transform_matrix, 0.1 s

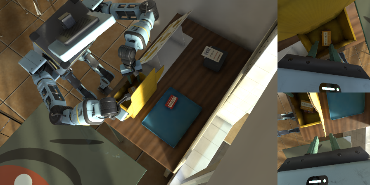R 601 -173 1103, 0 24 -97, 100 0 0, 36. L 511 34 1017, 26 -16 -95, -63 -78 -5, 36. Base. Camera 956 -380 2269, -28 27 -92, 79 61 -6
right matrix: 0.001 1.000 0.000 0.601 0.971 -0.001 0.239 -0.173 0.239 -0.001 -0.971 1.103; gripper: 0.036
left matrix: 0.732 -0.630 0.260 0.511 -0.612 -0.776 -0.155 0.034 0.299 -0.045 -0.953 1.017; gripper: 0.036
base: 0.000 0.000 0.000

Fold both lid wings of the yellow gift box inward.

right matrix: 0.000 1.000 0.000 0.600 0.971 0.000 0.238 -0.173 0.238 0.000 -0.971 1.103
left matrix: 0.555 -0.797 0.236 0.521 -0.786 -0.596 -0.164 0.064 0.271 -0.094 -0.958 1.068
